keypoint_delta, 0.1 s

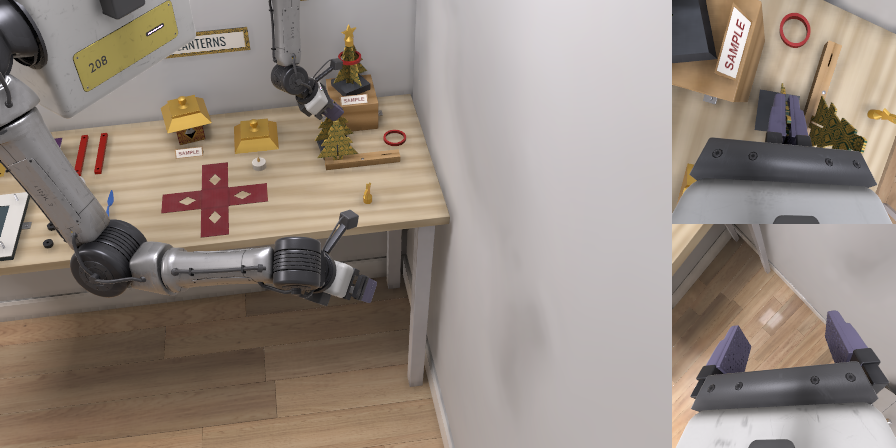R -31 966 798, 38 81 45, 86 -12 -50, 94. L -53 1144 1521, 62 77 17, 27 0 -96, 3. Base. Camera 1263, -3 72 70, 100 4 0

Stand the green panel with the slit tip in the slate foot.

R500500500 L500505500499500505501500496 B500500500
